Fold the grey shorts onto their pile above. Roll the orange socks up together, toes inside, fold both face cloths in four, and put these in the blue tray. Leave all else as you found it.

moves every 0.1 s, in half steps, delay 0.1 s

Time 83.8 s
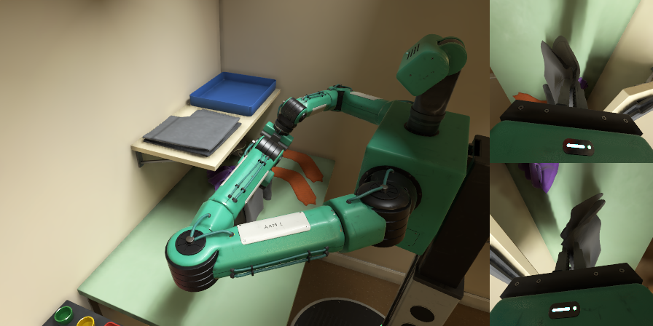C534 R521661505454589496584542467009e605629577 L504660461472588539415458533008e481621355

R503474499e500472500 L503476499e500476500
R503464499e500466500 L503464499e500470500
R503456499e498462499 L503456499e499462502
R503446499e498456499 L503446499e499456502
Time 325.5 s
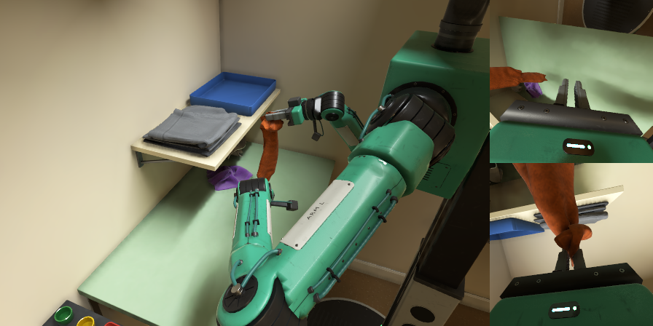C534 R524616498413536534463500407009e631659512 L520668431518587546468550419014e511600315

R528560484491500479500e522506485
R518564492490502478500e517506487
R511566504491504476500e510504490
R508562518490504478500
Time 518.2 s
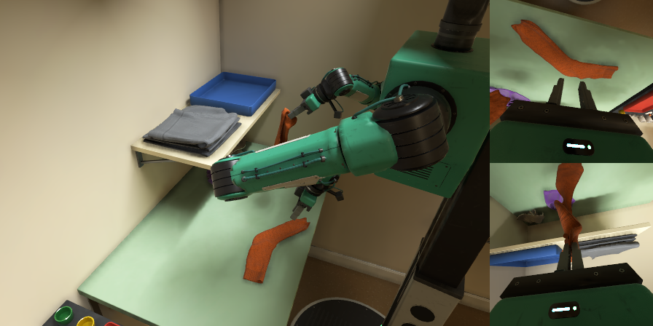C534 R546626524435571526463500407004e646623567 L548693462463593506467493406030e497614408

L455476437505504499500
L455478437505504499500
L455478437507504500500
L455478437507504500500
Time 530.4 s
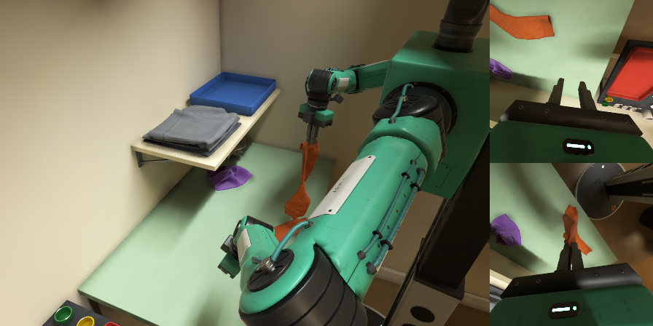C534 R562638494495600493566498425004e617607572 L494673393473589536448518416030e519569299

R500500500503468506500
R500500500503468506500
R502500501502468508500
R503500499502468508500
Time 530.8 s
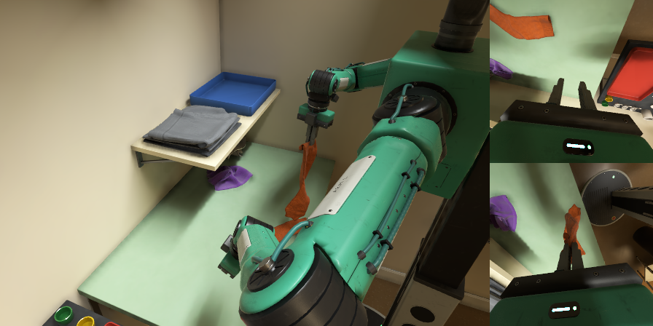C534 R561638494493600495582503443004e616605572 L494673393472589536448518416030e519569299

R503500499502466508500
R501500498504466509500
R500500500504468509500
R500500500502468508500
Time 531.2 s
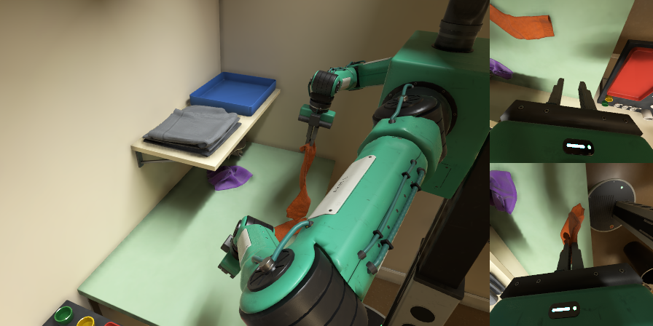C534 R561639494488599495593509465004e617604573 L495673393472589536448518416030e519569299

R500500500502468508500
R500500500502468508500
R503500499502466508500
R503500499502466508500
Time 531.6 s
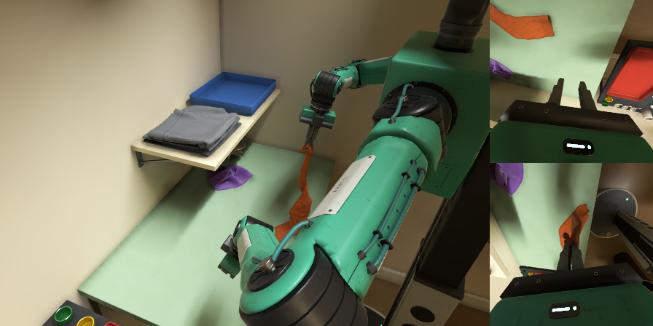C534 R560639494483598493598516488004e619602575 L494673393472589536448518416030e519569299

R503500499502468508500
R500500500500468507500
R500502500499468506500
R500502500500466504500
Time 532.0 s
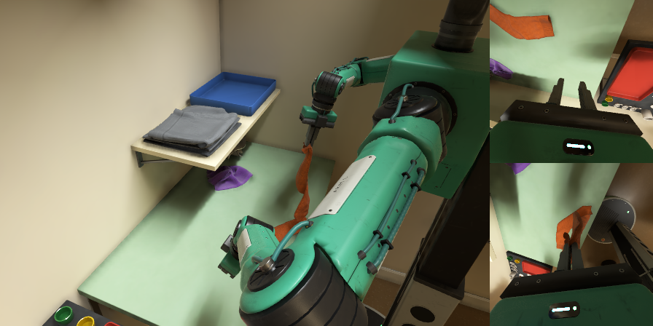C534 R560639493480597490597521513004e621600576 L495673393472589536448518416030e519569299

R502500501501466503500
R502498501499466502500
R500500500498466503500
R502500501498466503500
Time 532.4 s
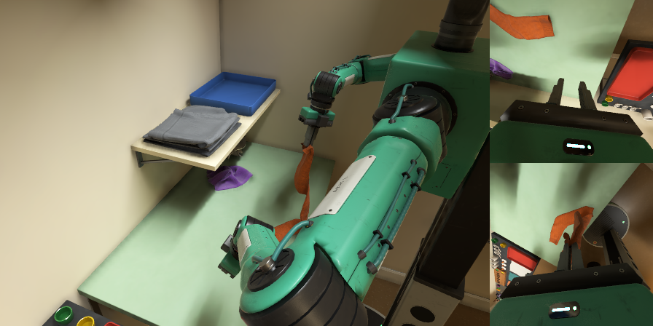C534 R560640493481597485590523536004e623598577 L494673393472589536448518416030e519569299

R502500501499468502500
R502500501499468502500
R500500500499466502500
R500500500499466502500e499486506
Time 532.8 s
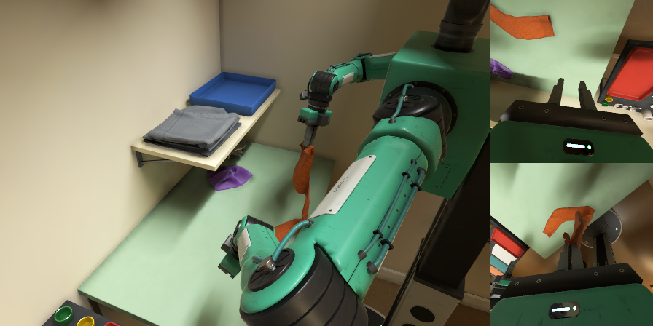C534 R559640493484597479578525557004e625597578 L495673393472589536448517416030e519569299

R500500500499466502500
R502500501498466503500
R503500499498466503500
R503500499499466502500
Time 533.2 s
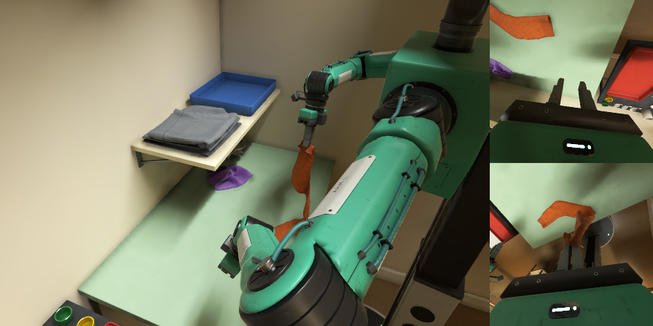C534 R559640493488596475561527575004e624594579 L494673393473589536448518416030e519569299

R503500499503466499500
R503502499504468500500
R503502499504468500500
R503502499505466499500
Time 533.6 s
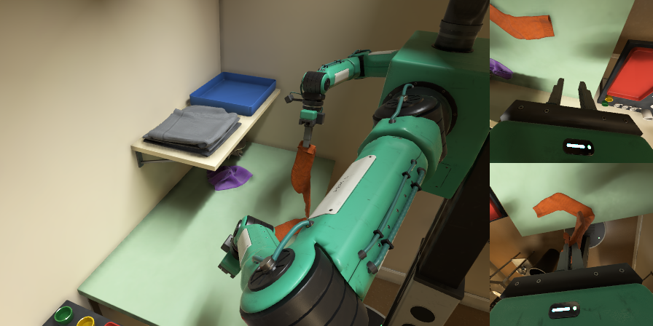C534 R559641493494596474541526588004e622593579 L495673393472589536448517416030e519569299

R503500499507466500500
R502502501507468500500
R503502499504468500500
R503502499504466500500
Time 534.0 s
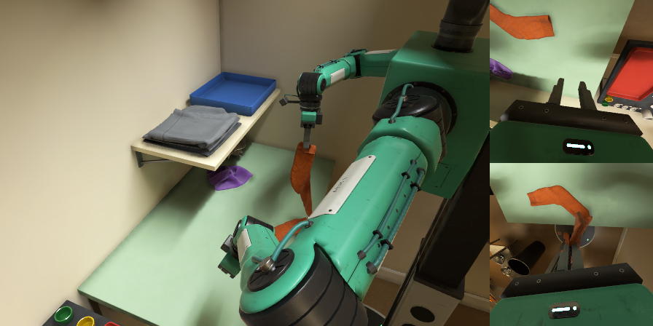C534 R559642493501598478518522596004e617592578 L494673393472589536448517416030e519569299

R504502500504466500500
R503502499507466500500
R503502499507468500500
R503502499505468499500
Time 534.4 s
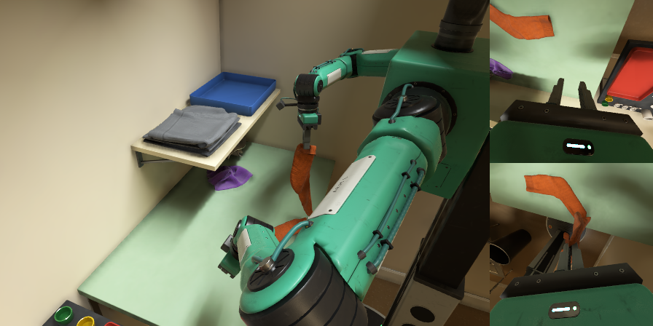C534 R559642493506598482494518598004e612592577 L495673393472589536448517416030e519569299

R504502500504468500500
R503502502504474500500
R503502502503484499500
R503500499500492500500
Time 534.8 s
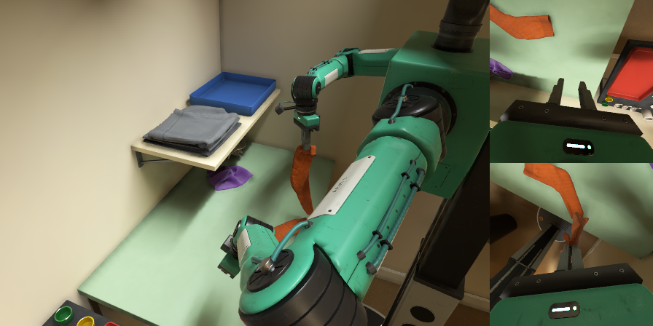C534 R559643493510599488472514595004e608591575 L494673393473589536448518416030e519569299

hold
hold
hold
hold
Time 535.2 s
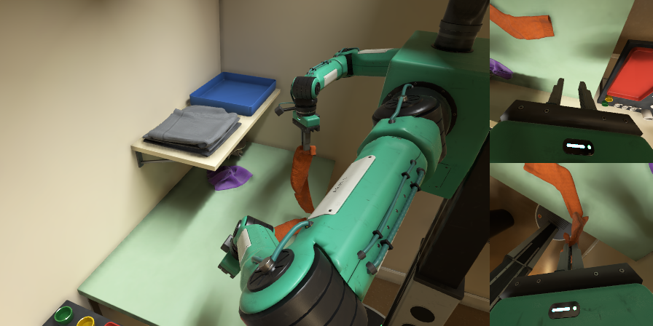C534 R559643493510599489469514594004e607591575 L494673393472589536448518416030e519569299

hold
hold
hold
hold
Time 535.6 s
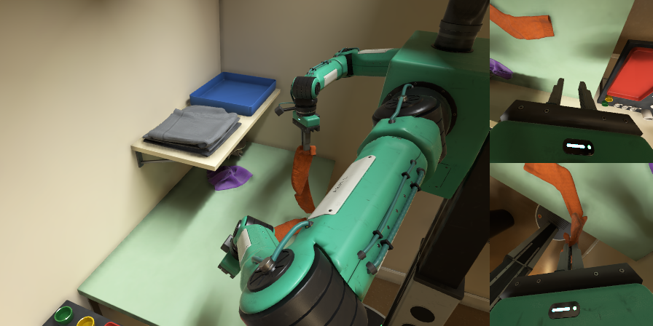C534 R559643493510599489469514594004e607591575 L494673393472589536448518416030e519569299

hold
hold
hold
hold
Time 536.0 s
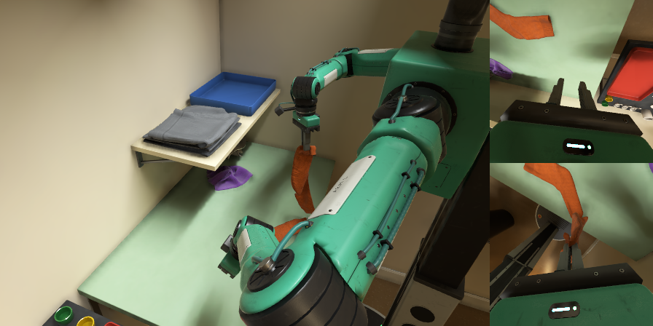C534 R559643493510599488469514594004e607591575 L494673393472589536448518416030e519569299

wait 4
R503506502
R503516502
R503528499
R501534498
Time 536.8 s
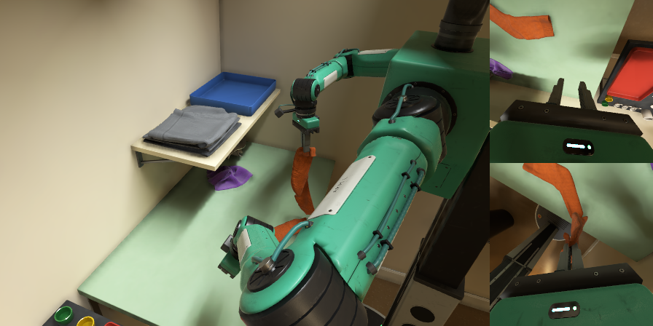C534 R559646493511599488469514594004e608591575 L494673393472589536448518416030e519569299

R497536494
R492534491500504500500
R485530487500506500500
R479524484499506502500
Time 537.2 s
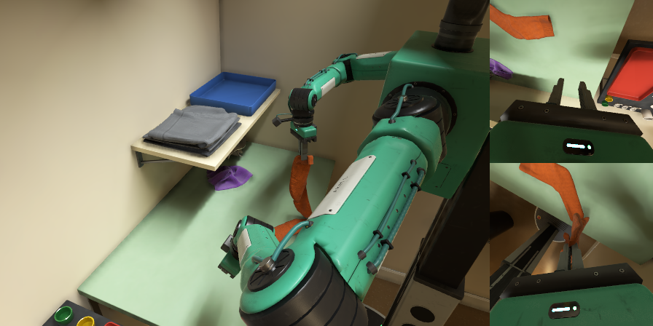C534 R557653491511599488471514595004e607596573 L495673393472589536448517416030e519569299

R478522483
R476522482498504499500e473510482
R476522482498506499500
R478522483499506502500
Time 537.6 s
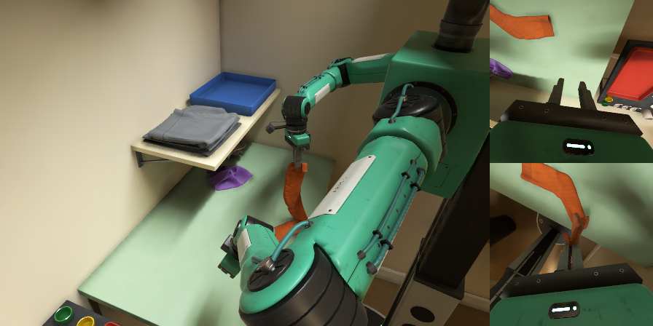C534 R551659487511599487474515595004e602599570 L494673393472589536448517416030e519569299

R479524484499508502500
R479524484497510501500
R478526485497510501500
R478526485497512501500
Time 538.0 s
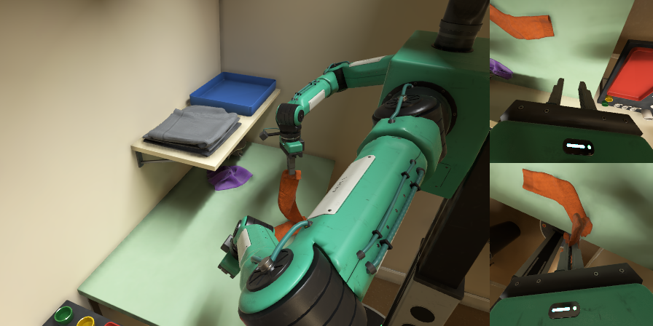C534 R546664484510598485480517597004e598602566 L494673393472589536448518416030e519569299

R479526484497512501500
R481526485497512501500
R481526485497510501500
R480526486497510501500
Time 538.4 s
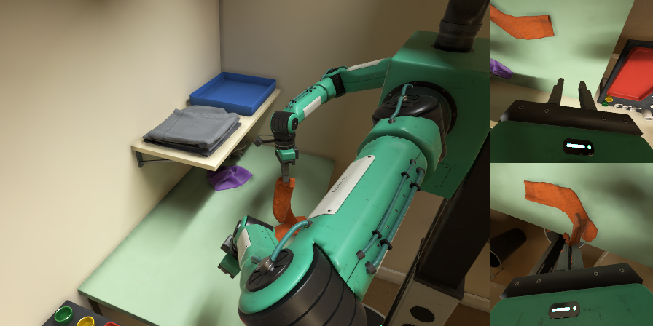C534 R541670480508598483489518598004e596607562 L494673393472589536448518416030e519569299

R485520489498508499500
R492512493498506499500
R497506498
hold
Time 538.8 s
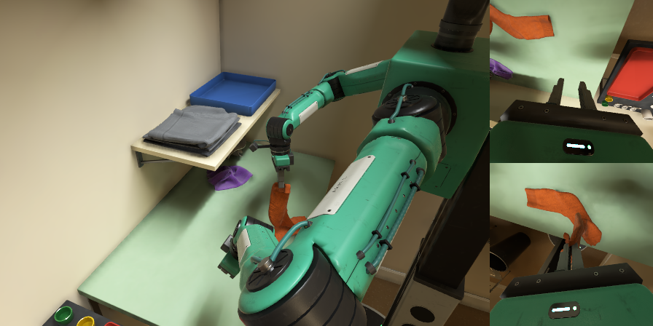C534 R538674478508598481494520598004e594610559 L494673393473589536448518416030e519569299

hold
R504498500
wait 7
R498504496499504502500
R491512492499508502500
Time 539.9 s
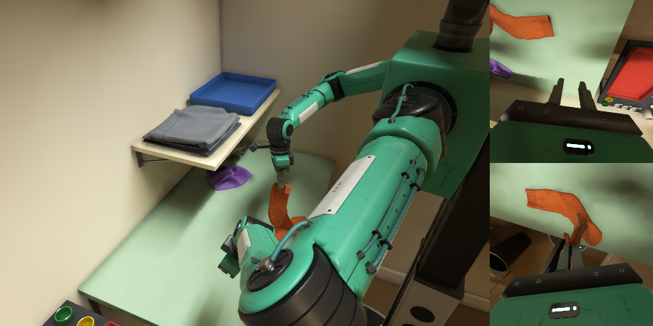C534 R538674478508598481494520598004e594610559 L494673393472589536448518416030e519569299

R485522487498510499500
R479528481497514501500
R478530478497514501500
R478530478499514502500
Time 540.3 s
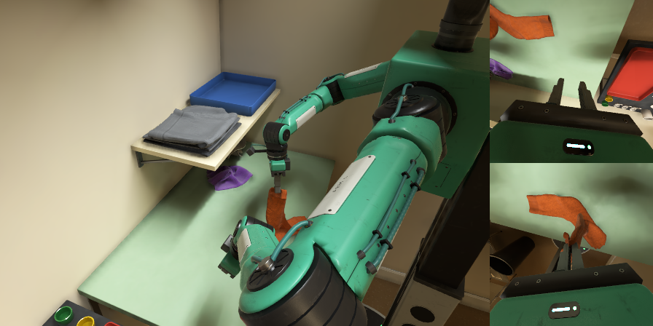C534 R534679475507598479501521598004e593613556 L494673393472589536448518416030e519569299

R481530477497516501500
R482530476497516501500
R483532474497516501500
R484532475497514501500
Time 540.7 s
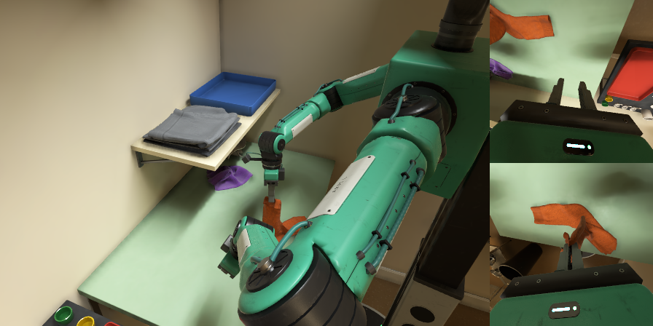C534 R529686470504597477512523597004e590618550 L494673393472589536448517416030e519569299

R485530473497514501500
R488532472499514502500
R489532471499512502500
R491532472499508502500
